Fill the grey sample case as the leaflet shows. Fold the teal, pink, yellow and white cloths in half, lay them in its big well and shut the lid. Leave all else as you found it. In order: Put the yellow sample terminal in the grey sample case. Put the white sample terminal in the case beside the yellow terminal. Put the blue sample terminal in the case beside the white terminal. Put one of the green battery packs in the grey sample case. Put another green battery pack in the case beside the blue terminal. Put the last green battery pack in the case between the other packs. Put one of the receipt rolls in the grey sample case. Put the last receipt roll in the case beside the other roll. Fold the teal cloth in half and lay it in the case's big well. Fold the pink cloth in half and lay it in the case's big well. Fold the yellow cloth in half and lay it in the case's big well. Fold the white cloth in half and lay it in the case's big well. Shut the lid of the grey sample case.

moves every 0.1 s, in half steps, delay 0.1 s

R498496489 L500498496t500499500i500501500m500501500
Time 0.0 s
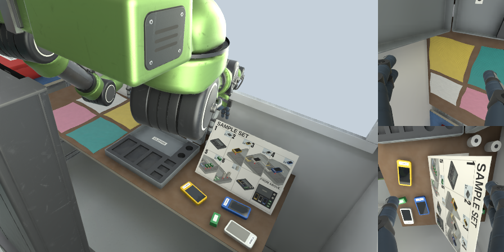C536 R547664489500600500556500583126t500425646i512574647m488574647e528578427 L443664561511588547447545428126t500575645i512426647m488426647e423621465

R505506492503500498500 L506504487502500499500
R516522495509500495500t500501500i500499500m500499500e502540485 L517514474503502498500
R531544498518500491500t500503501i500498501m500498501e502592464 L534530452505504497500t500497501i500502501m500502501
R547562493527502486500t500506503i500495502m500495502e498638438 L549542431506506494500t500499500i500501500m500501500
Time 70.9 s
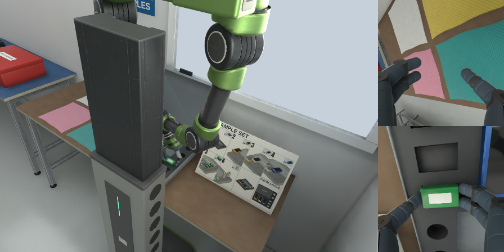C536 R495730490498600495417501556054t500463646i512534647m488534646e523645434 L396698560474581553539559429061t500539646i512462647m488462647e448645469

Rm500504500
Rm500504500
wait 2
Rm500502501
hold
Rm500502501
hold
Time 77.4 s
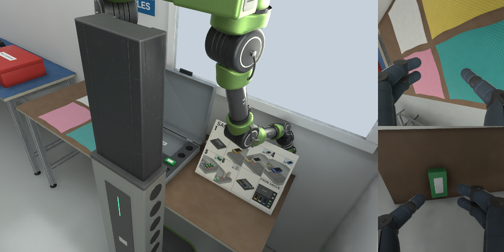C536 R638728492498598519415488552048t500467645i512532647m488532647e560640440 L396698560474581553539559429061t500539646i512462647m488462647e448645469

R499532498490502499500
R499530498492502498500
R499530498492500498500
R497528499492500498500
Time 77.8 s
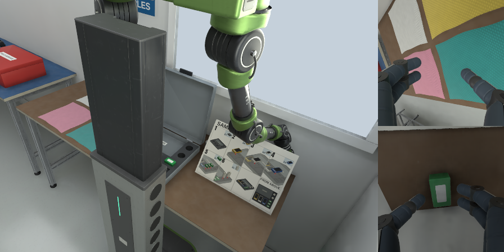C536 R638734492499599513416492553048t500467645i512532647m488532647e565637445 L396698560474581553539559429061t500539646i512462647m488462647e448645469

R498518501
hold
hold
hold
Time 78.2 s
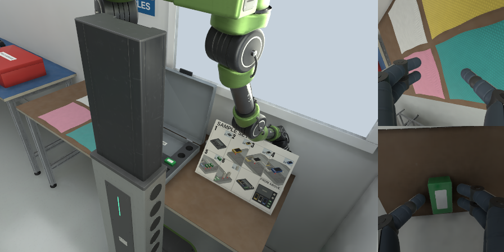C536 R638738492499600510416494553048t500467645i512532647m488532647e568634449 L396698560474581553539559429061t500539646i512462647m488462647e448645469

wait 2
R499500498t500503500i500497500m500497500
Rt500504499i500496499
R499500498t500503500i500497500m500497500
Rt500510500i500490500m500490500
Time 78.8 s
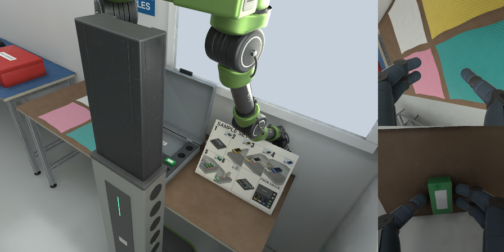C536 R638738492500600510416494553043t500470645i512529646m488530647e568634449 L396698560474581553539559429061t500539646i512462647m488462647e448645469

Rt500511500i500488500m500488500
Rt500506500i500495500m500495500
Rt500509497i500493498m500493498
Rt500517493i500486495m500487495
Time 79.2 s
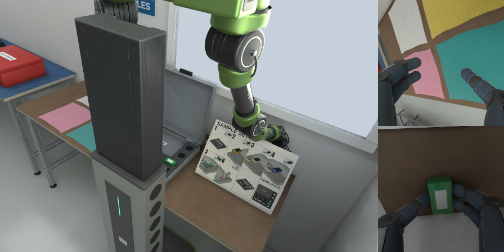C536 R638738492500600510416494553029t500477646i512523647m488523647e568634449 L396698560474581553539559429061t500539646i512462647m488462647e448645469

Rt500522490i500482493m500483493
Rm500483494
Rt500521491i500481493m500482494
hold
